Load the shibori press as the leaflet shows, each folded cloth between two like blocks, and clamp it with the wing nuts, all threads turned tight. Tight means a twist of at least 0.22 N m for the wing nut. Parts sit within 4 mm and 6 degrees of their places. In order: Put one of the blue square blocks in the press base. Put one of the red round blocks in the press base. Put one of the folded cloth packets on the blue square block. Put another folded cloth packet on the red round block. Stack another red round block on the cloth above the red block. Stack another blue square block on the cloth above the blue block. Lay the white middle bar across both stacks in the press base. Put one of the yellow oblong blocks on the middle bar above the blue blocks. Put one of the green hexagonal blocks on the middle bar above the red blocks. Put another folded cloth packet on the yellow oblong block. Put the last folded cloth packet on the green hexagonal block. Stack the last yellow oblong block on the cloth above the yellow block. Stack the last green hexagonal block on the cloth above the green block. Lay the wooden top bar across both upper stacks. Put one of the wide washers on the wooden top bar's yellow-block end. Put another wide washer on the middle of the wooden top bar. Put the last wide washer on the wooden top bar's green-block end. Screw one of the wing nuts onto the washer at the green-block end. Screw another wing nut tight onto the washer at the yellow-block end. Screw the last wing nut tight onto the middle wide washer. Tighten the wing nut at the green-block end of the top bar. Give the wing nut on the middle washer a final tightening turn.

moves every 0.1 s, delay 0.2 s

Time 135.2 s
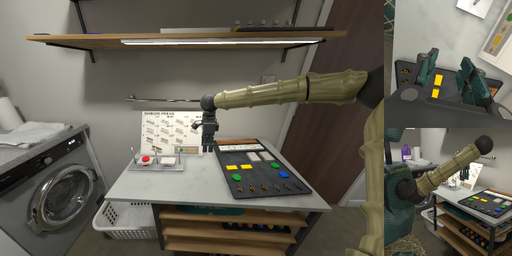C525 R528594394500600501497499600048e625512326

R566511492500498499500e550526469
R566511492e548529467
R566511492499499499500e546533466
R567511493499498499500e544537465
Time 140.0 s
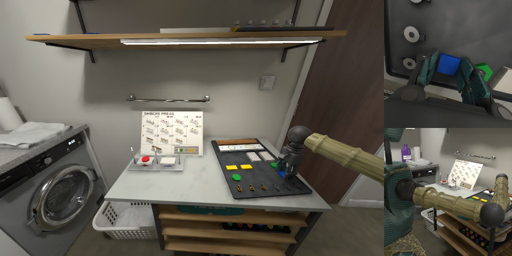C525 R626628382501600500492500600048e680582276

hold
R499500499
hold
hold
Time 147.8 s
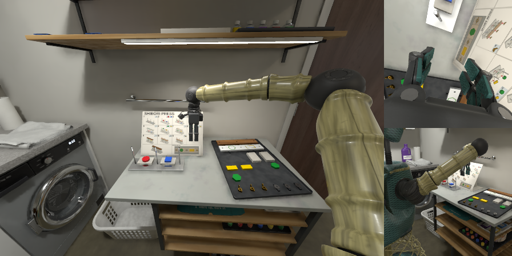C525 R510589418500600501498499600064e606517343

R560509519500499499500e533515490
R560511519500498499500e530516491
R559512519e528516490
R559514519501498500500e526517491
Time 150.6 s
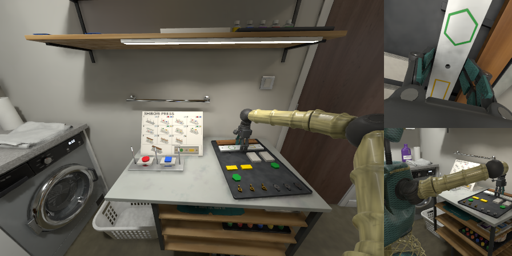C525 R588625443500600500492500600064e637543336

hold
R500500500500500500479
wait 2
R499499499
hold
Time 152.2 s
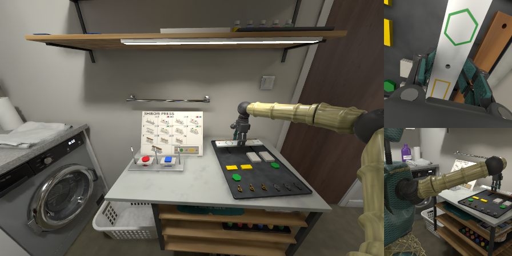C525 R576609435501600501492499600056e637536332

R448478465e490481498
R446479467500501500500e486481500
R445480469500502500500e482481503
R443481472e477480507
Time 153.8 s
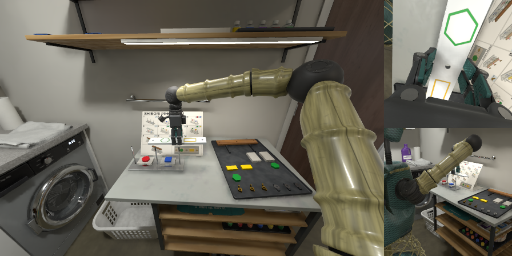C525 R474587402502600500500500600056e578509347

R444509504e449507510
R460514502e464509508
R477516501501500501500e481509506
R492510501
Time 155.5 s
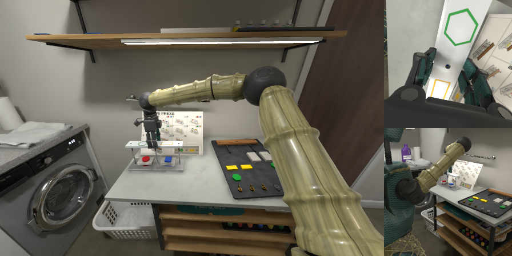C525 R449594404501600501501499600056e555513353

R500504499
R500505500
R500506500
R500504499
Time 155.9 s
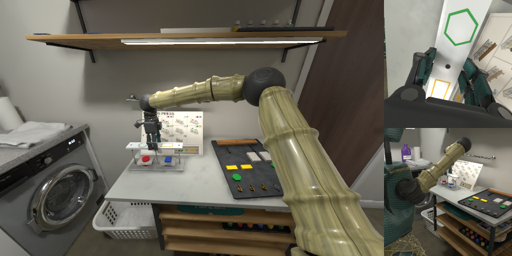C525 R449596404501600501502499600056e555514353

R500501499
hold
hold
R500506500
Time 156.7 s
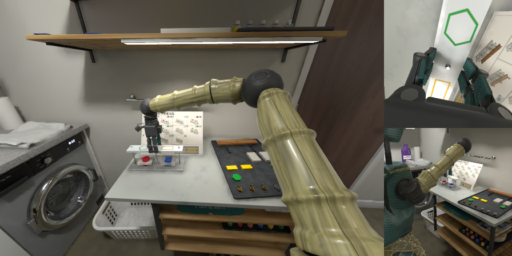C525 R449602404501600501502499600056e554515354

R500501499500500500500
hold
hold
R499508500e500507504
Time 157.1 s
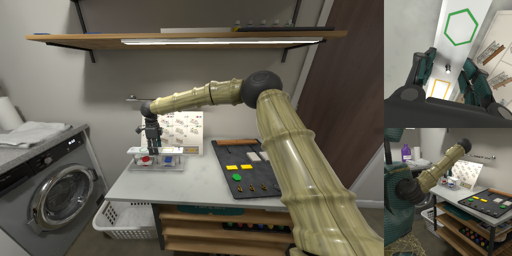C525 R449604404501600501502499600056e555516355

R499519500e499511507
R499525500
R499524500
R499517499
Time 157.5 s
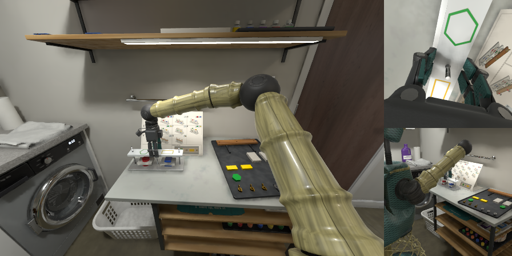C525 R449611404501600501502499600056e554519357

R500511499
R500505500
R500501500
hold
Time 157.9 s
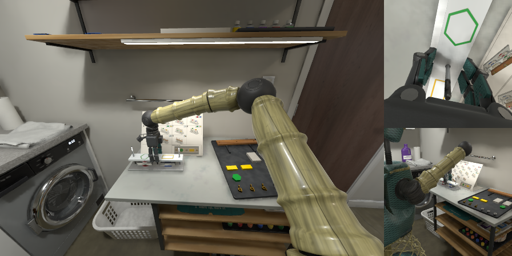C525 R449617404501600501502499600056e553521358

hold
R500500500500500500510
R500500500500500500509
hold
hold
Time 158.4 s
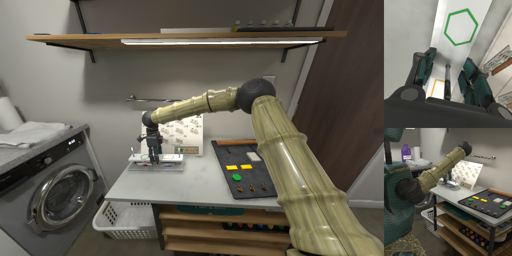C525 R449617404501600501502499600065e553521358

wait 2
R500487500
R500473500e504491495
R500456499e505486492
R501448500e505481489
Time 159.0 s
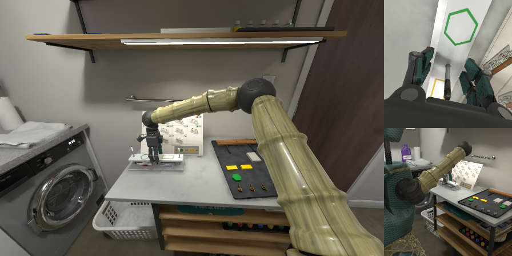C525 R449613404501600501502499600065e554519357

R507449500e509480488
R517458498500500500475e517483489
R535475497e533488490
R551489496500499500500e547492490
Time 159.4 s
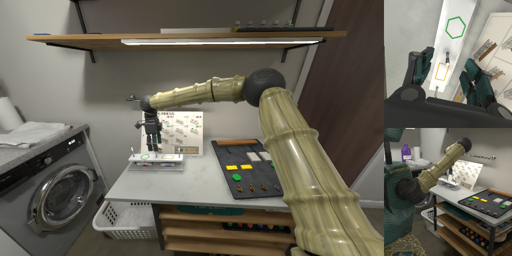C525 R451593404501600501502499600065e559512352

R560500495e555497490
R562505495499498500500e556501489
R562510494499498499500e556504488
R562511495500498499500e555507487
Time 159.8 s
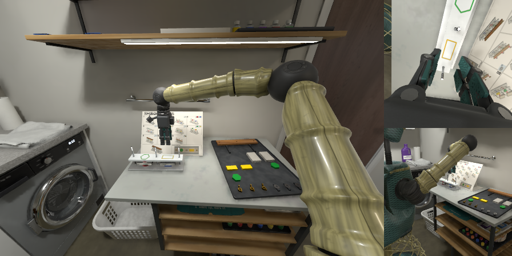C525 R473588402500600501501499600040e581509347

R562512495500498499500e554509485
R563514495499498499500e554511483
R561515494499498500500e552513482
R561516495500498500500e551516480
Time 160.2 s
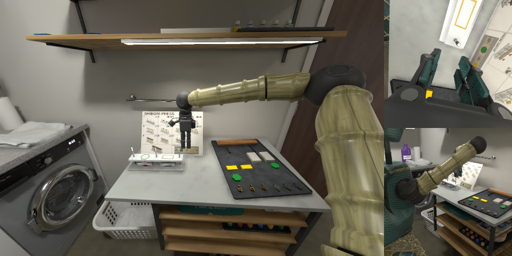C525 R500593400500600501498499600040e605513341

R561516495500498499500e550518479
R561516495500498499500e548520477
R560517495500498499500e546521476
R560519494499498499500e545524475
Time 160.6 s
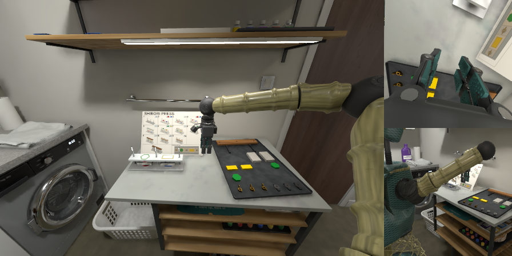C525 R526600398500600501495499600040e628521331

R556520495e540524476
R550522496e535525478
R535521497e523519485
R519519498
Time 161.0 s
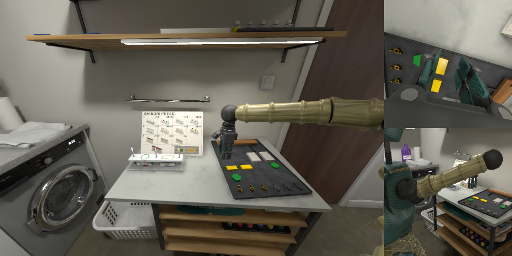C525 R552609396500600500492500600040e646532321

R507511500
hold
hold
hold
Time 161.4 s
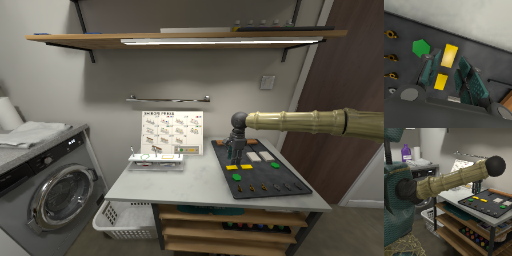C525 R560615395501600500492500600040e649535319

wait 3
R498500500
hold
hold
R500499499
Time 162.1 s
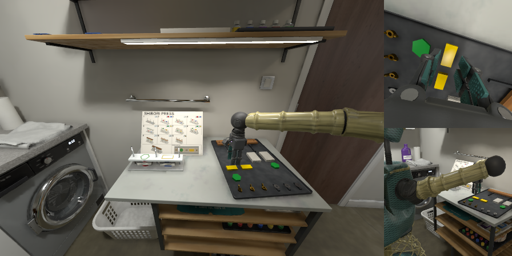C525 R559615395501600500492500600040e649535319

hold
R499505500501499500500
R498515501
R499522501500499500500
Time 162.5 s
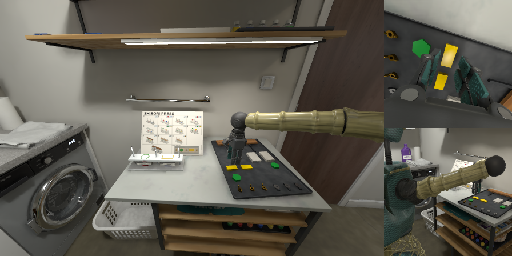C525 R559615395501600500492500600040e649535319

R499523500
R499519500
R499514499e502508503
R499509499e502507502
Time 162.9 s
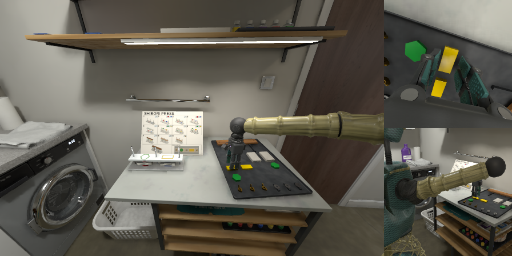C525 R559624395501600500491500600040e648537321

R500504500e501502500
hold
hold
hold
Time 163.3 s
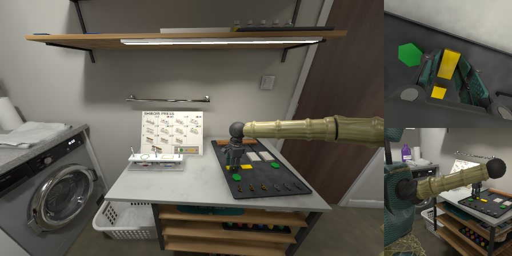C525 R559628395501600501491499600040e648539322

R500500500500500500484
hold
R499499499
hold
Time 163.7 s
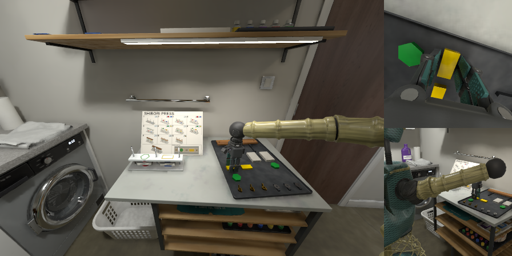C525 R559628395501600501491499600033e649539322

hold
hold
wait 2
R499487500
R496474500
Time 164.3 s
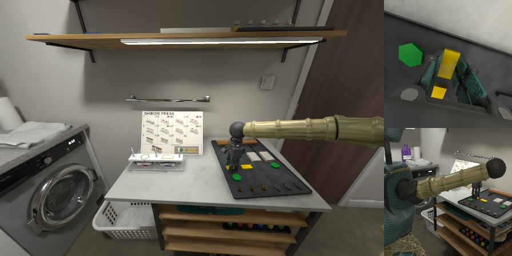C525 R559628395501600501491499600029e649538322

R484463501
R470458502e481478509
R457462504e471476517
R448468505500501500500e463474522
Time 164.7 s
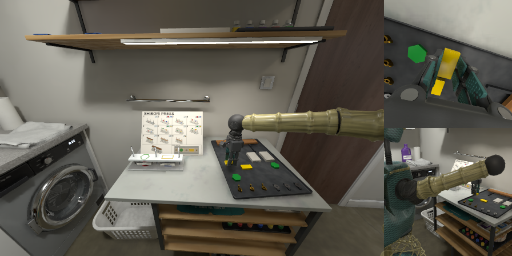C525 R552614396501600501491499600029e644532323

R443473505500502500500e458474523
R442475505500503500500e456476522
R441477505500503500500e454479522
R441479506500503501500
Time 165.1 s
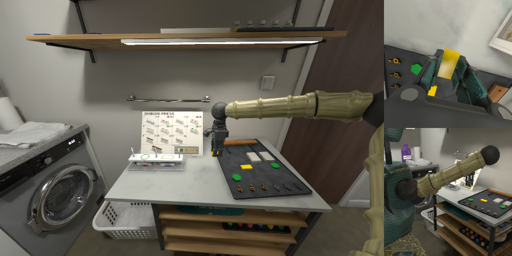C525 R529601398501600501494499600029e626520332

R441480506500502501500
R441480505500502501500e451484517
R441482505501503500500e450488516
R440484506501503500500e448490515
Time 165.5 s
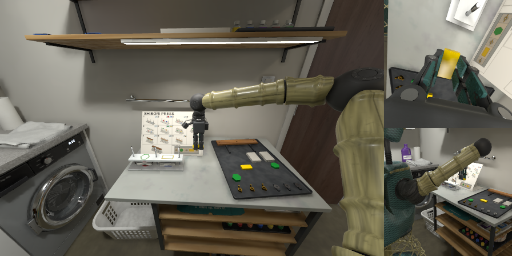C525 R503592400501600500497500600029e605512341

R439488505500502501500e446493515
R441493505500502501500e448496514
R450504505e456501513
R462517504e466507512
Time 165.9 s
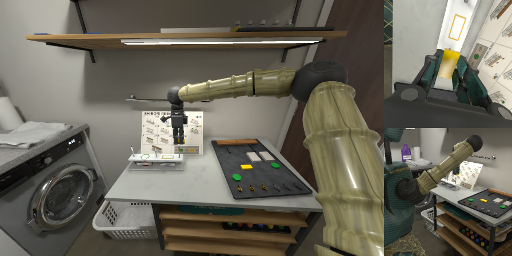C525 R477587403501600500501500600029e581509347

R479533502e480512512
R492543501e492516512
R499540500e498515510
R501529500e500511507
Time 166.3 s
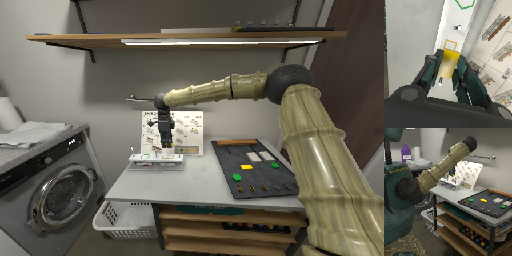C525 R466599404501600501502499600029e570514352

R501514499
hold
hold
hold
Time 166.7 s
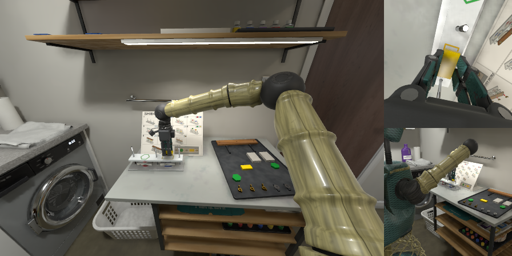C525 R466607404501600501501499600029e570516354

hold
hold
R501500500
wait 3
R499507500
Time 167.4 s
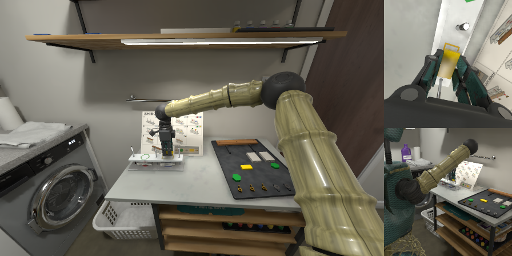C525 R467607404501600501501499600029e570516354

R499514499
R500515499
R500509500
R500504500
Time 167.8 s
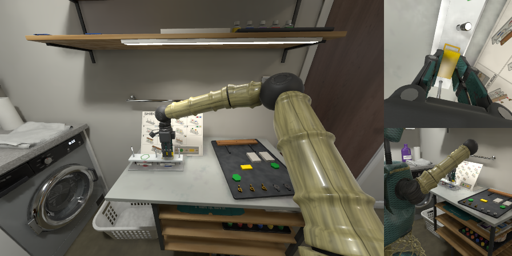C525 R466611403501600501501499600029e570518355

hold
hold
R500500500500500500510
hold
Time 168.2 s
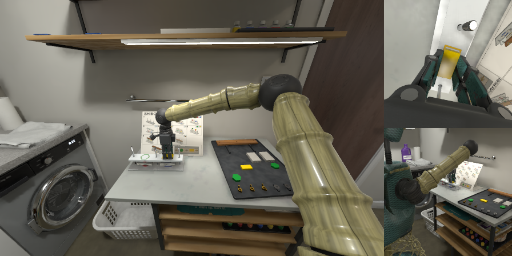C525 R466613404501600501501499600029e570518355

hold
hold
hold
hold
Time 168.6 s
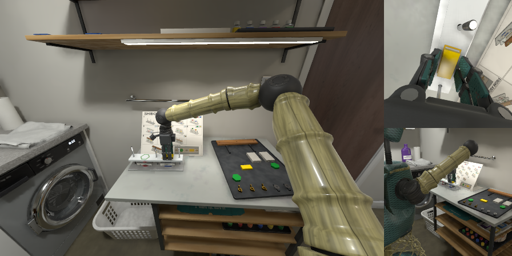C525 R466613404501600501501499600039e570518355

R500487499
R500473500e503492495
R500458500e504487491
R502452499e505484489
R511455496e513483487
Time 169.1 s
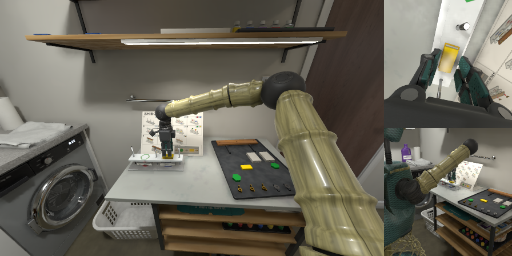C525 R467603404501600501502499600039e571515353

R522466493500500500512e522487487
R539483490e537492486
R552497486499499500500e549497484
R558505484499498500500e555502483
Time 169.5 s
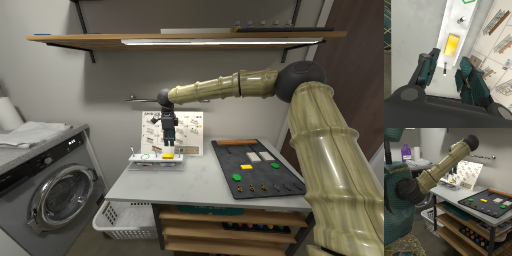C525 R476588401501600501502499600052e582509347

R559509483500498499500e555506482
R559513483500498499500e556509480
R559514483499497500500e555512479
R558515483499497500500e554515478
